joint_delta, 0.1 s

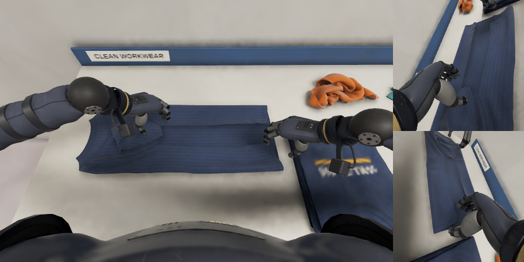R joints 76 89 -100 137 74 -38 -5, 343 -250 892, -1 -1 -100, 59 80 -2, 59, tips 15 10 125, 21 84 125, 4 84 125, -12 85 122, -28 87 110. L joints 51 58 -64 132 57 -63 21, 412 128 911, -1 2 -100, -65 76 2, 60, tips 15 -10 125, 21 -84 125, 4 -85 126, -13 -85 121, -28 -87 110. Torso joints 692. Base. Head 0 60. Camera 117 0 1387, 50 0 -87, 0 -100 0

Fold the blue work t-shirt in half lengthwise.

R496508500494545512427501t500500500m500500500r500500500l500500500 L506485499485510509477501t500500500i500500500m500500500r500500500l500500500 B500500500
